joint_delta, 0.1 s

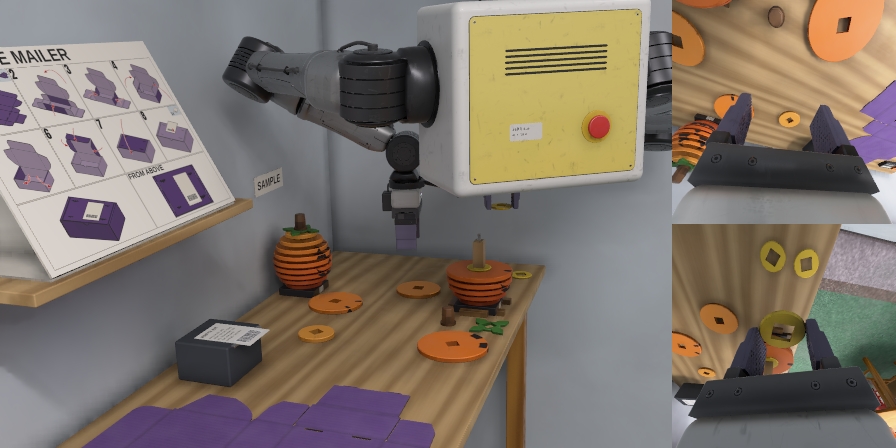R joints 63 39 -75 98 69 -90 71, 527 -192 192, 0 0 -100, -25 -97 0, 51. L joints 97 26 -128 134 69 -61 0, 310 102 193, 0 0 -100, -93 37 0, 74. Torso joints 432. Base. Camera -1102 533 592, 95 -19 -24, -21 -98 -5

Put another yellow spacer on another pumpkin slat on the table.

R499499500502500500503496 L500502498503499499501500 B491507523
